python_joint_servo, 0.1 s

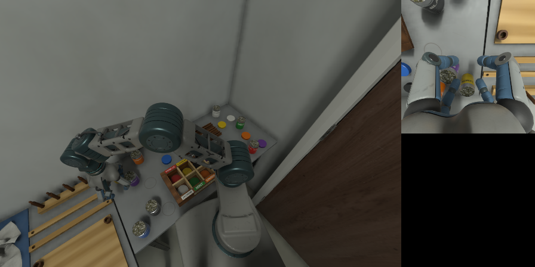R joints 15 -87 42 77 0 61 9, 364 404 103, 0 0 -100, 45 89 0, 62, tips 0 -41 157, 40 0 158, 0 40 158, -41 0 158. Torso joints 539. Base. Camera 13 139 756, 61 -20 -77, -31 -95 0
arm.servo_j([0.266, -1.525, 0.732, 1.346, 0.000, 1.065, 0.154])
arm.gripper.move(0.062)
arm.move_thumb(0.000, -0.041, 0.157)
arm.move_index(0.040, 0.000, 0.158)
arm.move_middle(0.000, 0.040, 0.158)
arm.move_ring(-0.041, 0.000, 0.158)
torso.move(0.539)
base.move(0.000, 0.000, 0.000)

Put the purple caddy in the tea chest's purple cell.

arm.servo_j([0.267, -1.527, 0.731, 1.347, 0.001, 1.063, 0.154])
arm.move_index(0.041, 0.000, 0.157)
arm.move_ring(-0.041, 0.000, 0.157)
